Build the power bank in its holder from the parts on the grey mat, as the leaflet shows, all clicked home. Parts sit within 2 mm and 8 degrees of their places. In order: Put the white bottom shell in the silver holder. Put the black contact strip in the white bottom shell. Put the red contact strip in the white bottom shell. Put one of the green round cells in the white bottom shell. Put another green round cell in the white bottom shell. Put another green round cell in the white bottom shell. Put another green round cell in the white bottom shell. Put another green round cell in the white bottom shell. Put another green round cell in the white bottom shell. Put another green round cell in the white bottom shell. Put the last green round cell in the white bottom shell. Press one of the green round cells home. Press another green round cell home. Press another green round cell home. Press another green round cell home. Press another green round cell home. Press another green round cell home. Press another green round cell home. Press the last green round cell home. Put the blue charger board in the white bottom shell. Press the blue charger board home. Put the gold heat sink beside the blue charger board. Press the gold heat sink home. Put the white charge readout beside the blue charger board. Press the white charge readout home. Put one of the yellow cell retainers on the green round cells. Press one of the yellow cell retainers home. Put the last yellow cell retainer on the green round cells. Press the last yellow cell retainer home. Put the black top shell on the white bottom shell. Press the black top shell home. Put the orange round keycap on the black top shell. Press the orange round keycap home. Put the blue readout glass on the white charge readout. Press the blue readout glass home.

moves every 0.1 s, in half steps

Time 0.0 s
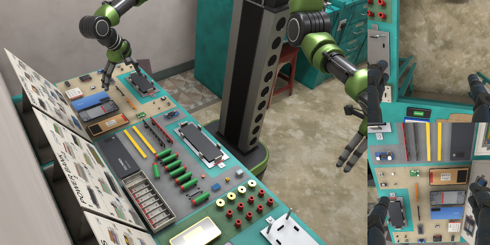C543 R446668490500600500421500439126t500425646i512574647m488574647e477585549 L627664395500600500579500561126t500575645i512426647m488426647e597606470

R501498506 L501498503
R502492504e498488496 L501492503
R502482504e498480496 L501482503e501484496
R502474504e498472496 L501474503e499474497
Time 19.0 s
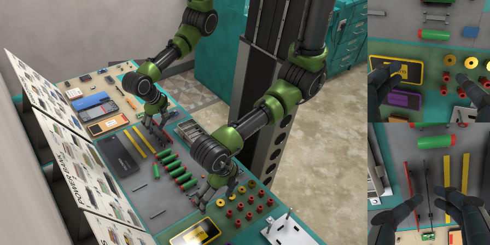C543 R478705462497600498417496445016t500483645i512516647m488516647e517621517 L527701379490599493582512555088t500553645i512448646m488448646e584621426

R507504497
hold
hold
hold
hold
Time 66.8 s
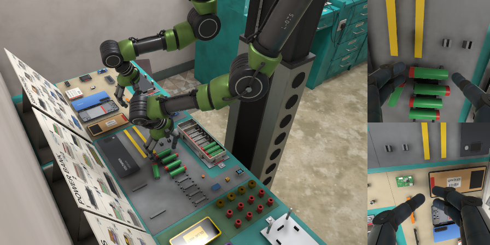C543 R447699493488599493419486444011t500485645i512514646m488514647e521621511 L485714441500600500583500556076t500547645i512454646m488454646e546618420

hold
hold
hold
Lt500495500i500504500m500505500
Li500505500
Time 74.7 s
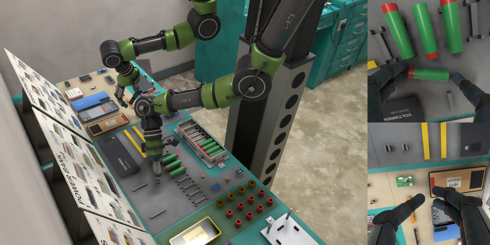C543 R447699493488599493419486444011t500485645i512514646m488514647e521621511 L479716421500600500523500403076t500547645i512454647m488454647e549619422

Lt500495500i500504499m500504499
hold
Lt500495500i500505500m500505500
Lt500495500i500505500m500505500
Lt500495500i500505500m500505500
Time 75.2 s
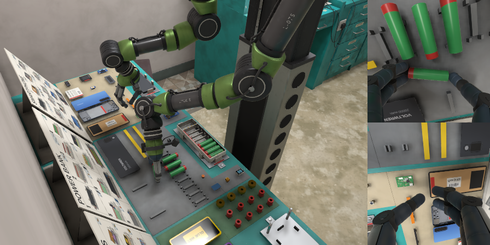C543 R447699493488599493419486444011t500485645i512514646m488514647e521621511 L479716421500600500523500403065t500541645i512459646m488459646e549619422

Lt500495500i500505500m500505500
Lt500500501i500501500m500505500
Lt500498500i500501500m500501500
Lt500494499i500504500m500503500
hold
L503490499
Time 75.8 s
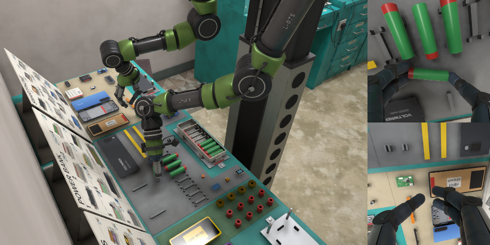C543 R447699493488599493419486444011t500485645i512514646m488514647e521621511 L479716421500600500523500403060t500538645i512461647m488462647e549619422

L503472499i500505500m500504500
L508450505500492500500
L519430515500478500500
L540434531500452500500
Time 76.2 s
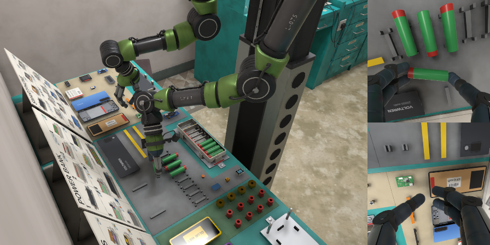C543 R447699493488599493419486444011t500485645i512514646m488514647e521621511 L480710422500600500527500404060t500538645i512461647m488462647e553620421

L561454549500422500500
L578478563503400502500
L588492570509390508500
L593496573511384512500
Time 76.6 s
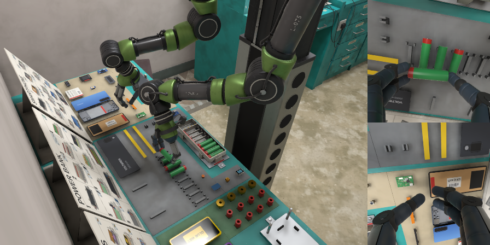C543 R447699493488599493419486444011t500485645i512514646m488514647e521621511 L490704431497600501568503427060t500538645i512461647m488462647e559621420

L595498574512378510500
L597498575507376500500
L594498576504376486500
L594500576502378479500
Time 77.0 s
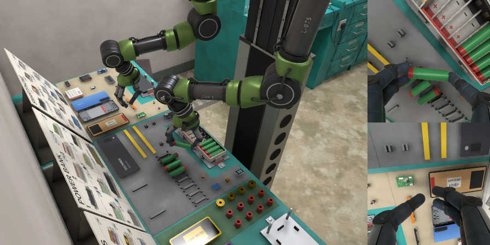C543 R447698493488599493419486444011t500485645i512514646m488514647e520621511 L505704443492600501599508485060t500538645i512461647m488462647e569622417

L592500575502380482500
L585500568502394489500
L570498553504414493500
L550498537505440496500
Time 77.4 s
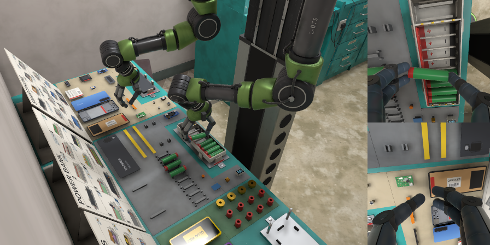C543 R447699493488599493419486444011t500485645i512514646m488514647e520621511 L518704454499600499590501543060t500538645i512461647m488462647e578622414

L529498521504466498500
hold
hold
hold
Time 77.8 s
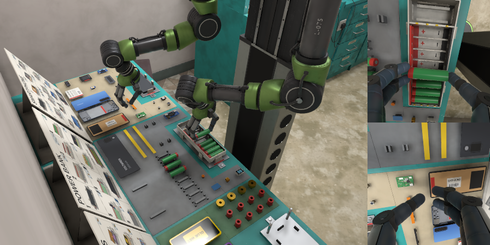C543 R447698493488599493419486444011t500485645i512514646m488514647e520621511 L521704457500600500583500556060t500538645i512461647m488462647e581621412

hold
hold
L503508499
L501516498
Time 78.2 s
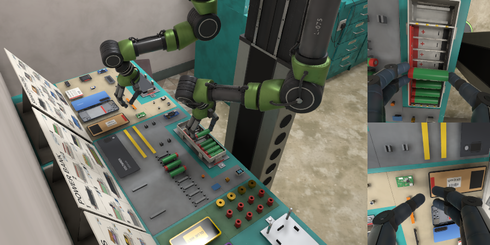C543 R447698493488599493419486444011t500485645i512514646m488514647e520621511 L521704457500600500583500556060t500538645i512461647m488462647e581621412

L500522500
L500522500
hold
hold
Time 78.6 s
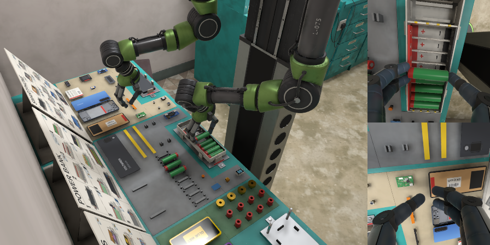C543 R447698493488599493419486444011t500485645i512514646m488514647e520621511 L521707457500600500583499556060t500538645i512461647m488462647e580621413

hold
L503504499500498500500
hold
hold
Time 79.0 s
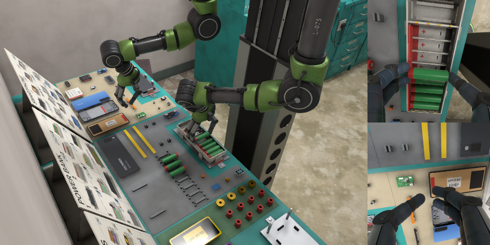C543 R447698493488599493419486444011t500485645i512514646m488514647e520621511 L521708457500600500582500557060t500538645i512461647m488462646e580621413

L503502499500500500500t500496500i500503500m500503500
Lt500499500i500501500m500501500
Lt500501500i500499500m500499500
Lt500502500i500498500m500498500
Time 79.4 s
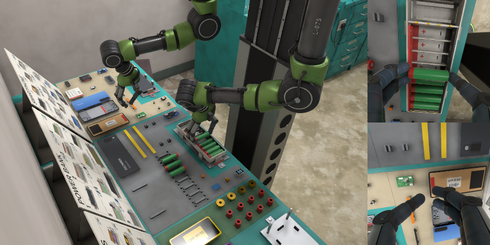C543 R447699493488599493419486444011t500485645i512514646m488514647e520621511 L521708457500600500582500557062t500540645i512460647m488462646e580621413

L503502499t500503500i500496500m500496500
Lt500504500i500495500m500494500
Lt500506500i500495500m500491501
hold
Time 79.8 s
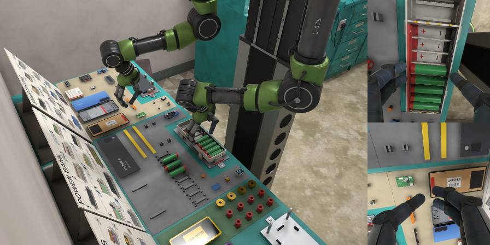C543 R447699493488599493419486444011t500485645i512514646m488514647e520621511 L521708457500600500582500557070t500544645i512456647m488457646e580621413

Lm500497500
hold
L502498501
L502486501
L497474493
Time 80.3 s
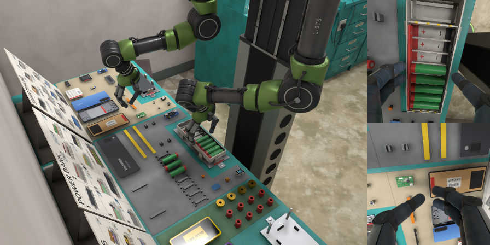C543 R447698493488599493419486444011t500485645i512514646m488514647e520621511 L521707457500600500582500557075t500547645i512454647m488454647e580621413

L480474465
L460482433
L445492409
L438496395
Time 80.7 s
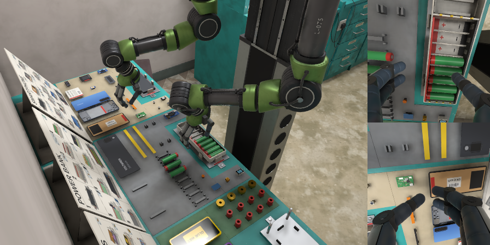C543 R447698493488599493419486444011t500485645i512514646m488514647e520621511 L516704448500600501582500557075t500547645i512454647m488454647e580621414

L435498388
L433500387
L435502388
L439508396
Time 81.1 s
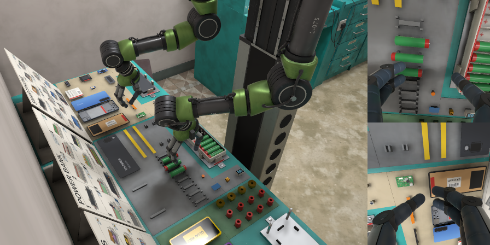C543 R447699493488599493419486444011t500485645i512514646m488514647e520621511 L504705428500600501582499557075t500547645i512454647m488454647e573622416

L455518423
L474528452
L488524478
hold
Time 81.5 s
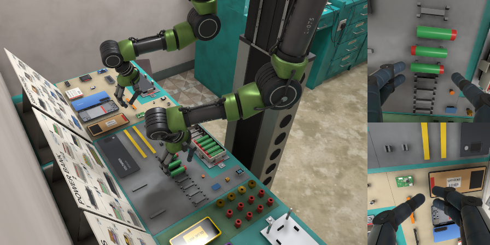C543 R447699493488599493419486444011t500485645i512514646m488514647e520621511 L499708420500600501582500557075t500547645i512454647m488454647e565622416

hold
hold
hold
L501512498
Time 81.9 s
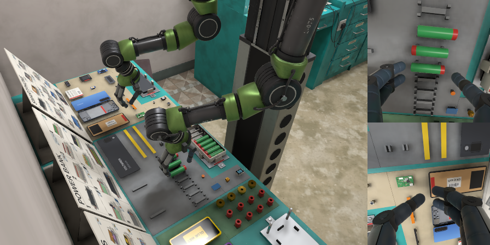C543 R447698493488599493419486444011t500485645i512514646m488514647e521621511 L499709420500600500582500557075t500547645i512454647m488454647e565622416

L501522498500502500500
L501530498
L503532499
L502524501
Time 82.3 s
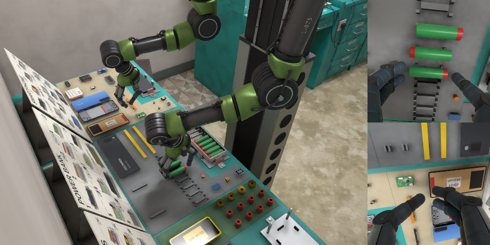C543 R447699493488599493419486444011t500485645i512514646m488514647e520621511 L499713420500600500583500556075t500547645i512454647m488454647e563621416

hold
hold
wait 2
Lt500495500i500504500m500505500
hold
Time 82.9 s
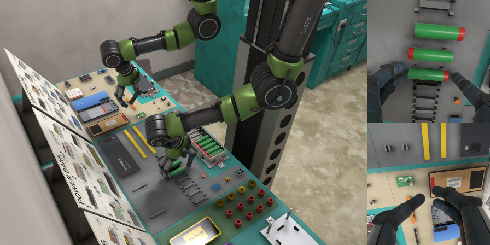C543 R447699493488599493419486444011t500485645i512514646m488514647e521621511 L499715420500600500583500556075t500546645i512454647m488454647e562621416

Lt500495500i500505500m500505500
Lt500495500i500505500m500505500
Lt500495500i500505500m500505500
Lt500495500i500505500m500505500
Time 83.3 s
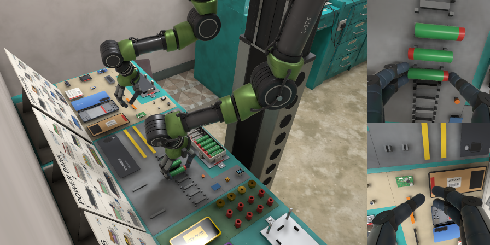C543 R447699493488599493419486444011t500485645i512514646m488514647e521621511 L499715420500600500583500556061t500539646i512461647m488461647e562621416

Lt500499500i500500499m500501500
Lt500496500i500503500m500502500
Lt500495499i500504499m500504499
hold
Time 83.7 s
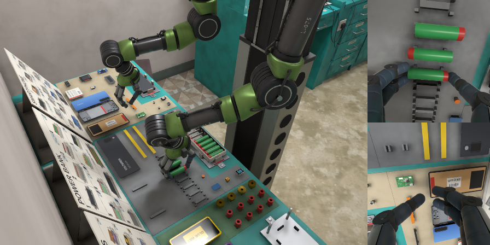C543 R447699493488599493419486444011t500485645i512514646m488514647e521621511 L499715420500600500583500556060t500539646i512461647m488461647e562621416

L501488498i500505500m500504500
L501470498t500495500
L504452505501512503500
L511442517498534506500
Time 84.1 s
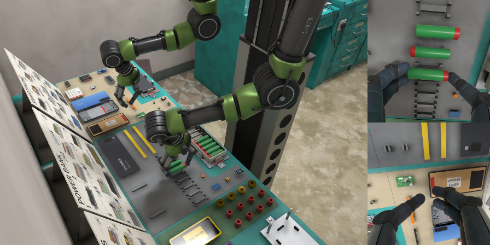C543 R447699493488599493419486444011t500485645i512514646m488514647e521621511 L499711420500600500584500555060t500539645i512461647m488461647e564621416

L517446533497564512500
L524464544497592515500
L526482551497612515500
L529494555496622509500
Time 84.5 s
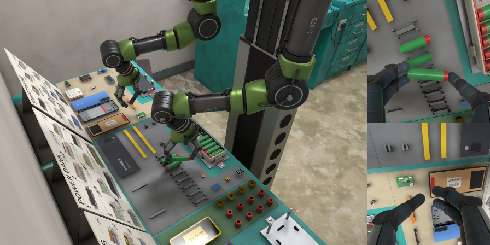C543 R447698493488599493419486444011t500485645i512514646m488514647e521621511 L502704427491600501599509506060t500539646i512461647m488461647e571622416

L528498556495628504500
L529498557492628497500
L528498556492628490500
L526498558490624486500
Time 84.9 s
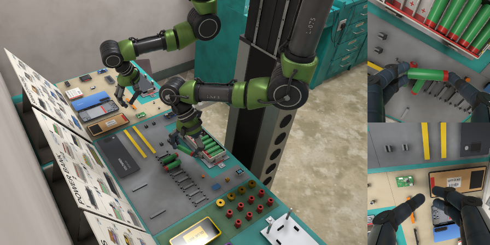C543 R447699493488599493419486444011t500485645i512514646m488514647e520621511 L506704436494600502579506439060t500539646i512461647m488461647e573622416

L526498558490624486500
L528498559492624490500
L529500557496624495500
L530500556498624499500
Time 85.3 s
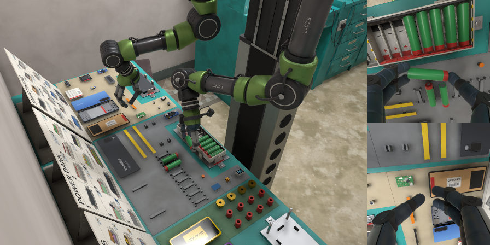C543 R447699493488599493419486444011t500485645i512514646m488514647e520621511 L510704446500600500522500402060t500539646i512461647m488461647e573622416

L530498556500624500500
L530498556500626500500
L529498555500626500500
L529500555502624501500
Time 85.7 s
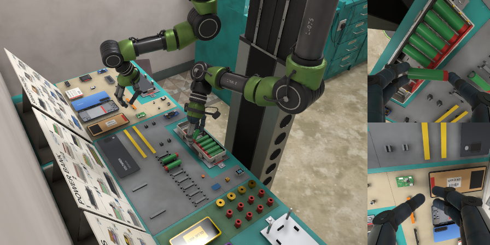C543 R447698493488599493419486444011t500485645i512514646m488514647e520621511 L515704455501600500454500411060t500539646i512461647m488461647e577621411

L525502550502610501500
L521508538502586501500
L514514526502556501500
L508520513
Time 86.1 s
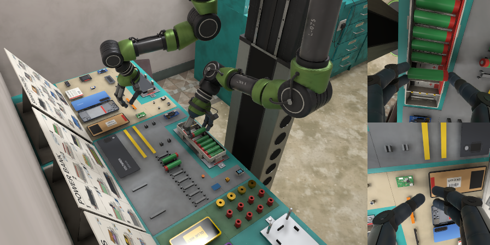C543 R447698493488599493419486444011t500485645i512514646m488514647e520621511 L517706461500600500419500441060t500539646i512461647m488461647e580621406

L504520505
L503514502500504500500
L502506501
hold
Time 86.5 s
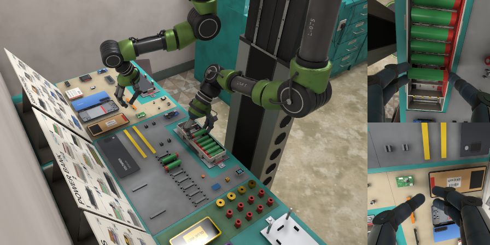C543 R447698493488599493419486444011t500485645i512514646m488514647e520621511 L518708461500600500417500444060t500539646i512461647m488461647e579621406

hold
Lt500496500i500503500m500503500
Lt500499500i500501500m500501500
Lt500501500i500499500m500499500
Lt500502500i500498500m500498500
Lt500503500i500496500m500496500
Lt500504500i500495500m500495500
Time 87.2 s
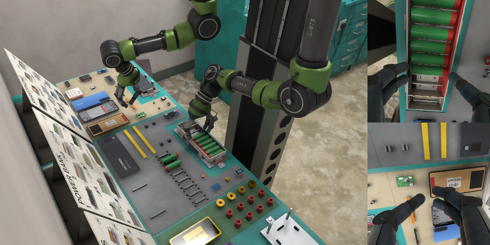C543 R447698493488599493419486444011t500485645i512514646m488514647e520621511 L518708461500600500417500443064t500541646i512459647m488459647e579621406

Lt500506500i500494500m500495500
Li500496500
hold
hold
L501498498
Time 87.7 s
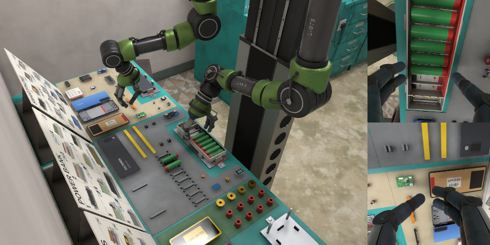C543 R447698493488599493419486444011t500485645i512514646m488514647e520621511 L518708461500600500417500443075t500547646i512454647m488455647e579621406

L497486493
L489474483
L467474452
L446484419
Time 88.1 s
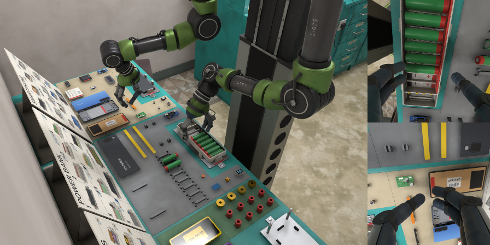C543 R447698493488599493419486444011t500485645i512514646m488514647e520621511 L516705458500600500417500443075t500547646i512454647m488455647e581621405

L438494409
L443496415
L453498426
L453500429
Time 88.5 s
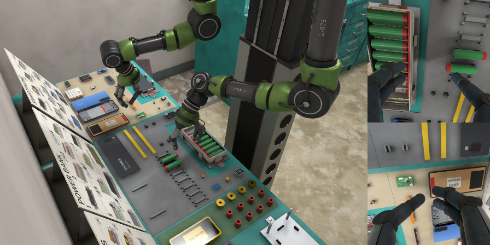C543 R447698493488599493419486444011t500485645i512514646m488514647e520621511 L505704443501600500418501443075t500547646i512454647m488455647e586620406

L442500417
L434504404
L443516415
L461530439
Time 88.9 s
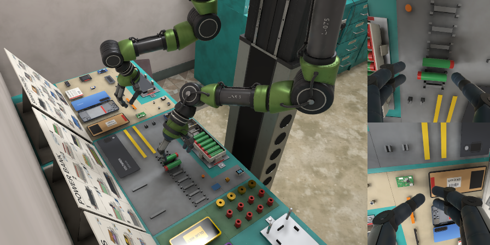C543 R447698493488599493419486444011t500485645i512514646m488514647e520621511 L496706430501600501418501443075t500547646i512454647m488455647e587620411

L479526467
hold
hold
L501502498
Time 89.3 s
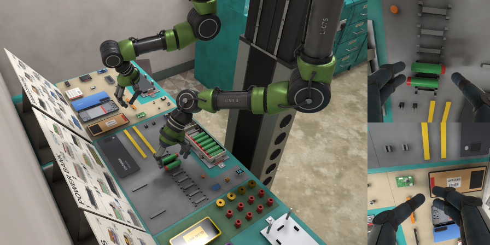C543 R447699493488599493419486444011t500485645i512514646m488514647e520621511 L494708427500600500417500444075t500547646i512454647m488455647e585621412

hold
hold
L502512501
L502522501
L502532501
